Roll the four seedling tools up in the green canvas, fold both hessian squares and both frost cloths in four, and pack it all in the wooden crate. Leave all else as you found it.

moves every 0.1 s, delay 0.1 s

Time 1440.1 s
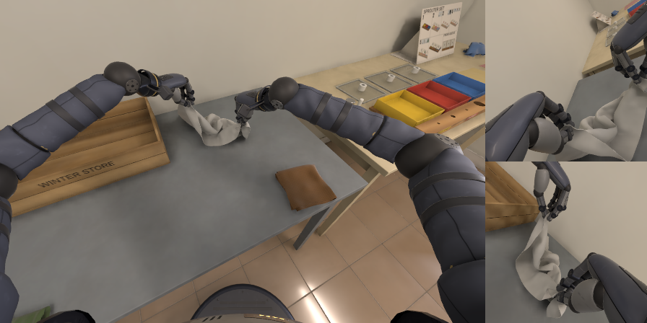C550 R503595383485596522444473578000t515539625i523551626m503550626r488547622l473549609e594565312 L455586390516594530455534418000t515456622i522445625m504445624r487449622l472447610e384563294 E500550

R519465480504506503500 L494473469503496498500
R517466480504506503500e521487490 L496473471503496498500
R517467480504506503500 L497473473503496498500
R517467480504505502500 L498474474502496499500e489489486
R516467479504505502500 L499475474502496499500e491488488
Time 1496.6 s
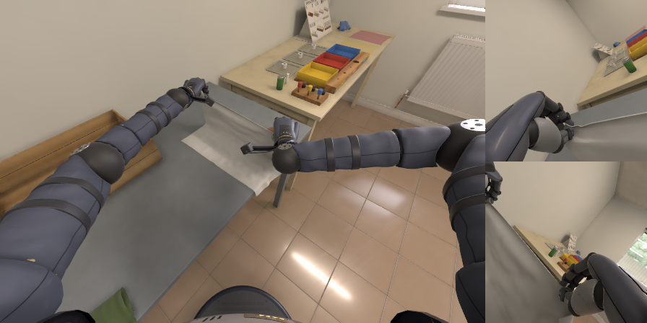C550 R530610376508582556512443582000t516546621i521558625m504556624r488554622l473556609e598557312 L460610436510582556485557419000t516456623i521444625m504445624r487449622l472447609e424576315 E500550

R487517485503501499500 L485517486503497499500
R486518484503500499500 L485518485503498500500
R486518485503500500500 L485517485503498500500
R488518485503500500500e485515504 L485517485503497499500
R488518485503500499500e485513504 L485518485503497500500
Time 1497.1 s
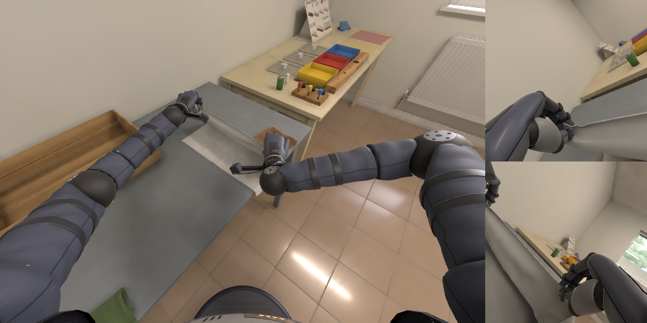C550 R523618369508579560512439578000t516546621i521557625m504556624r488554622l473556609e592565313 L453619429508579560489561421000t516456623i521444625m504445624r487449622l472447609e418588308 E500550

R487518485503499499500 L485518486503497500500
R487518485503499500500 L486517486503496500500
R488519485503499499500 L487517486503496500500
R489518485503499499500 L487517487503496500500
R489517487503499500500e486514500 L487516488503496500500
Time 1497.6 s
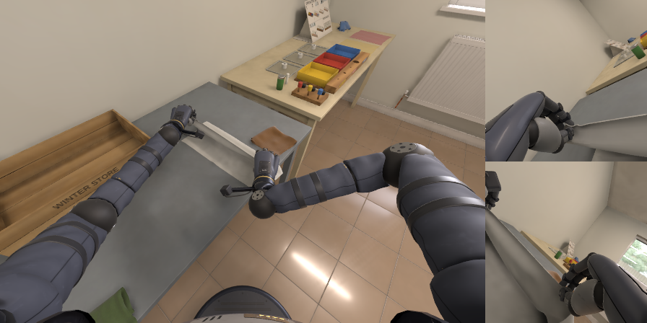C550 R516629361508575566509434574000t516546621i521558625m504556624r488554622l473556609e582575314 L445629421505576565495565424000t516456623i521444625m504445624r487449622l472447609e417604295 E500550

R489517487503499500500 L487515488503497500500
R489516487503498500500 L487515488502497500500
R491515488502499499500 L488515489502496500500
R491515489502499499500 L489514490503496500500
R492515490502499500500 L489514490503497500500
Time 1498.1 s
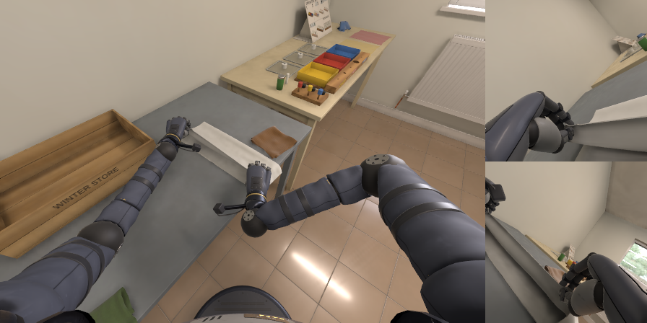C550 R510637355507571570507430571000t516546621i521558625m504556624r488554622l473556609e575583314 L439637415501573569499569427000t516456623i521444625m504445624r487449622l472447609e421613286 E500550

R493514491502499500500e496519492 L490512491502497500500
R494512491501499500500e498518491 L491510492502497500500
R495509493501499500500e498513493 L493508494
R497506496e499510495 L495506496
Re501506497
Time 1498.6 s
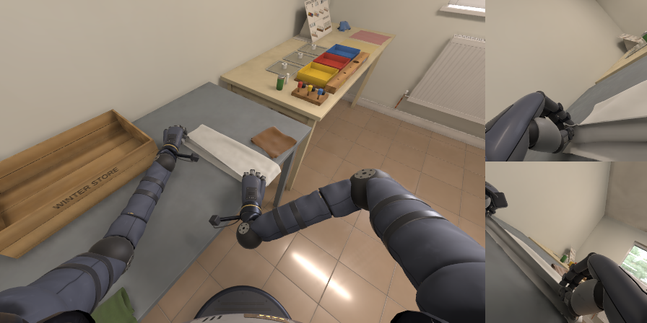C550 R506642351505570572505428569000t516546621i521558625m504556624r488554622l473556609e573590310 L436642411499571570502570429000t516456623i521444625m504445624r487449622l472447609e425618281 E500550

R500502499 L497500500
L498499500
L498499500500499500500
hold
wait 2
R501500498497500500500 L499498500498499500500
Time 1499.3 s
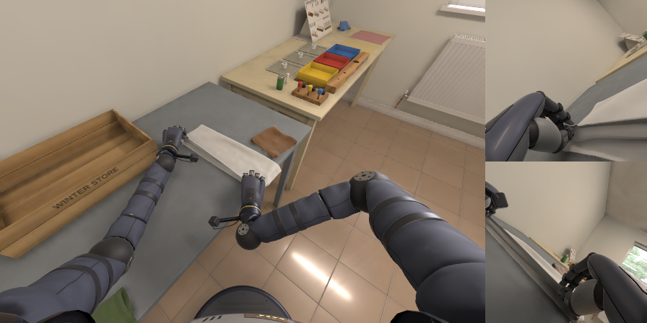C550 R506642351505570572505428569000t516546621i521558625m504556624r488554622l473556609e573591310 L435642411499571570502570429000t516456623i521444625m504445624r487449622l472447609e425618281 E500550

R500500497494500500500t500506498 L499498499495499500500t500494497i499506498m501501499r500498500l500498500e480490504
R500500497491500501500t500502500i499495499m500499500r500501500l500501501 L498498498493500500500t499503500i499501499m501498500r500494500l500494500
R499500496489500501500t499492502i500501500m500503501r500506500l500506501 L497499497490500500500t499510502i500497500m500495501r500491500l500492500
R499500496488500501500t499486503i500504500m500506501r500509500l500507500 L499500496489500500500t499512502i500493501m500493501r500491500l500493500
R499499497488500501500t499486503r500507500l500506500 L500500496488500500500l500494500
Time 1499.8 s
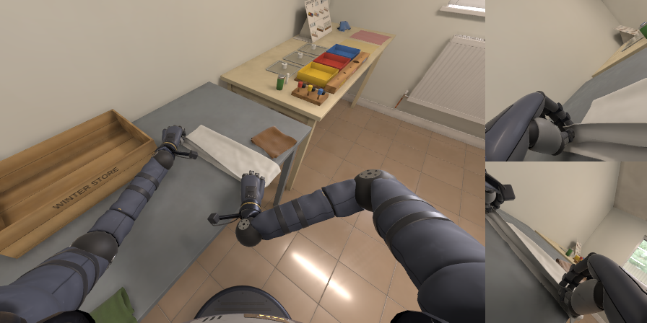C550 R506643349505578562506437578000t516544622i521558625m504557624r488556622l472558610e576589310 L435642410498578562503562422002t515460623i521444624m504443625r487443622l472441609e415613283 E500550

R499499497488500501500t500489502i500506501m500506501r500506500l500507500 L501500494487500500500t500507500i500494500m500495500r500495500l500494500
R500500498486500501500m500504500r500504500l500505500e506491503 L502499493486500499500t500503500i500497500
R499500498485500501500t500496500i500504500m500504500r500504500l500505500 L503500491485500499500t500504500i500497500m500496500r500496500l500495500
R498500498484500501500r500503500 L504500489483500500500t500505500i500497500m500496500r500496500
R499501498483500501500t500496500i500503500m500503500r500503500l500503500 L505500488483501500500i500497500r500496500l501496500
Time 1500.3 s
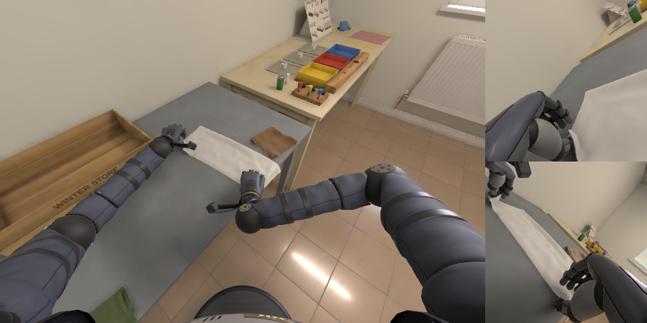C550 R505643347503591541507459591021t515529625i521565625m504565625r488566622l472568609e579586311 L435643405499591541503541409021t515471624i521435625m504435625r487435622l472433609e406603289 E500550

R500501498483500501500i500503500r500503500 L505500488483501499500t500503500i500497500m500498500
R500500499484500501500m500502500l500502500e504491503 L506501489484500499500
R499500501486500502500t500498500 L506500491486500499500t500501500m500499500r500499500l500499500
R499500502487500502500 L506501492486500500500
R500501501488500501500 L506500492487500500500e505489512
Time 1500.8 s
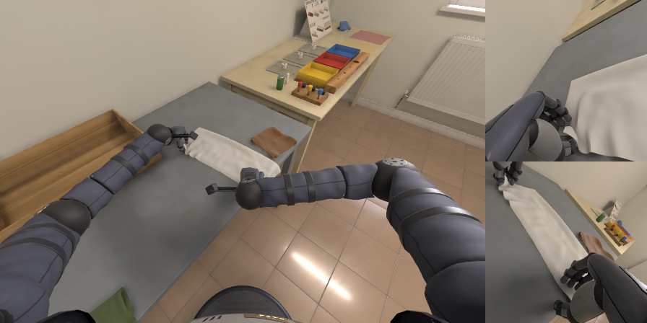C550 R504644345501600508508492599029t515525624i521569625m504569625r488570622l472571609e582582312 L439644397500600509503509400029t515475624i521431625m504431625r487430622l473429609e406595296 E500550

R499501499491500501500 L505500493491500500500
R499499497495500500500t500498500i500503500m500502500r500502500l500503500 L503499493495500500500t500502500i500498500m500498500r500499500l500498500
R503492491501498500500 L503492489500500500500
R506484486507495500500t500496500i500504500m500504500r500504500l500504500 L504483486505500500500t500503500i500497500m500497500r500497500l500497500
R509479483510494500500e516490498 L505478484507500500500
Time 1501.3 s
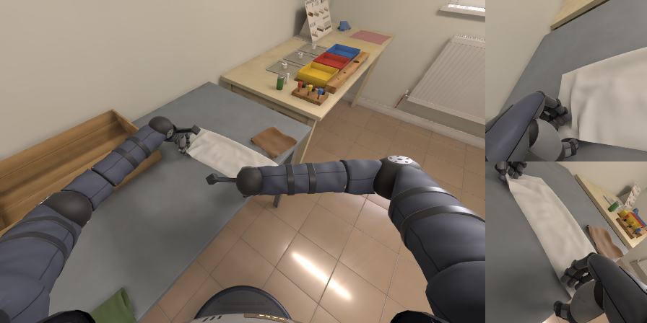C550 R505642342500600500505500600033t515523624i521571625m504571625r488571622l472574609e585580311 L441642392500600499503499400033t515477624i521429625m504429625r487429622l473427609e403594295 E500550

R511478482510494500500t500496500i500503500m500504500r500504500l500503500 L506477484507500500500t501503500i500498500m500498500r500497500l500498500
R510479483509494500500t500497500i500503500m500503500l500503500 L506479486506500500500
R509482485508494500500t500497500i500503500m500503500r500503500l500503500 L505481487505500500500t500502500i500498500m500498500r500498500l500498500
R507486489506496500500 L504485490504500500500
R505490492505497500500 L503489493503500500500
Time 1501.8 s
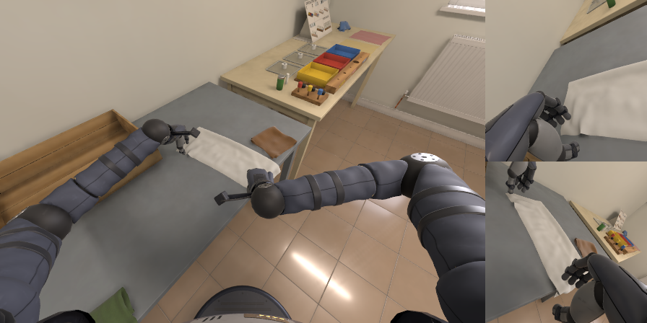C550 R510631334498598518494482598043t515518624i521576625m504576625r488577622l472579610e593576310 L444630384500599512503512401039t515480624i521426626m504426625r487425622l473424609e397594289 E500550

R502495496 L501495496502500500500
hold
hold
hold
R506500502500496500500t500499500l500501500 L502496496500501500500t500501500
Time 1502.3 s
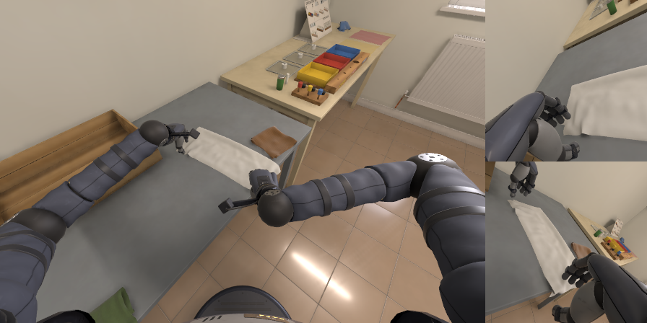C550 R511629333498598521492479597044t515517624i521577625m504577625r488577622l472579610e594576309 L444628383500599514503514401040t515480624i521426626m504426625r487425622l473423609e396594288 E500550

R513500505501491500500t500498500i500501500m500501500r500501500e522487492 L504493492t500502500i500498500m500498500r500498500l500498500
R519500507501486500500 L506490488500501500500
R522500509501483500500i500502500m500502500r500502500l500502500 L508488485501502500500t500503500i500498500m500498500r500498500l500497500
R523500510501482501500 L509487483501502500500
R523500511502482501500t500498500i500502500r500502500 L509488482501502500500t500503500i500498500m500498500r500498500l500498500
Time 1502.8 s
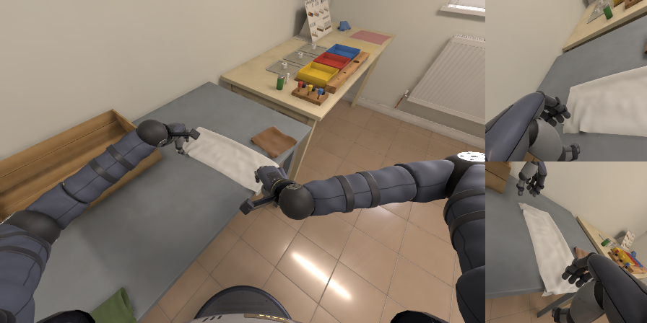C550 R519629337494598521470478593047t515516624i521578625m504578625r488579622l472581610e611567300 L447623377500599515501515401045t515483624i521423626m504423625r487423622l473420609e393593286 E500550

R524500512502482501500m500501500 L511490481501502500500
R524502511502482501500m500501500l500501500e526479476 L513491480501502500500t500502500i500497500m500497500r500497500l500498500
R524502512502482502500i500501500m500501500r500501500e521481478 L516491479502502500500i500498500m500498500
R524502513502482503500t501498500i500502500m500502500r500502500l500502500e518483480 L518492478503502500500t500502500i500498500m500498500r500498500l500498500
R523502513503484503500 L520494476503503500500
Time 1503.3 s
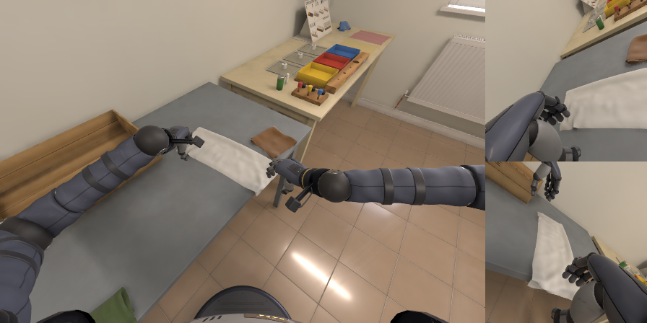C550 R531630343485597521443474578050t514514624i521580625m504580625r487580622l472582610e623559290 L454618368500598518497518402050t515486624i521420626m504420625r487420622l473418609e392594284 E500550

R521501513503485503500m500502500l500502500 L522495476502503500500t500502500i500498500m500498500r500498500l500498500
R518502512503487504500t500499500i500501500r500501500 L524497477503502500500e506506501
R515503513503490504500t500499500i500501500m500501500r500501500 L526499477503502499500t500502500i500498500m500498500r500498500l500498500
R513504512503492505500t500499500r500501500 L528502476503503499500l500499500
R512505512503493505500t500498500i500501500m500501500r500501500l501501500 L530504476504502500500t500502500r500499500l500499500
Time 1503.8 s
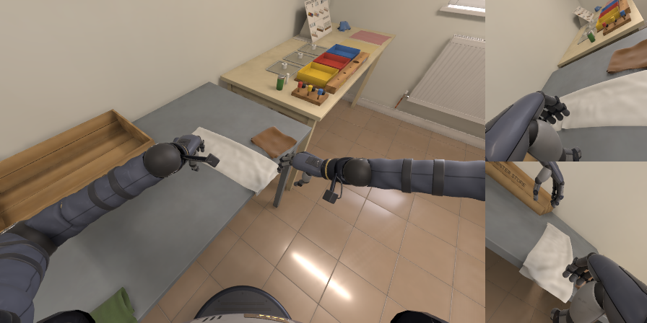C550 R542631351472594522426465557055t515512624i521582625m504582625r487582622l472585610e627553285 L468616353502597525493525403056t514488624i521418626m504418625r487417622l472415609e396599283 E500550

R512507511503493505500r500501500 L532506475505502500500i500499500m500499500
R511509510503493506500i500502500m500501500r500501500 L534508474506502499500m500499500r500499500l500499500
R510510510504495506500r500501500 L536510474506502499500i500499500e523519498
R509511509505496506500t500499500m500501500r500501500l500501500 L537512473506502499500t501501500i500499500m500499500r500499500e525519498
R507511507504496506500r500501500 L536514474506502500500
